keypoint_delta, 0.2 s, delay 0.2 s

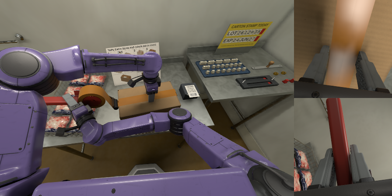R -347 403 284, -71 -16 68, 28 -96 7, 26. L 15 472 357, 0 100 0, -22 0 98, 47. Base. Head -4 54. Camera 733, 0 81 59, 100 0 0

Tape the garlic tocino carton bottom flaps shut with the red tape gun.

R515513504510461504499512501 L500506501499500504501500495 B500500500
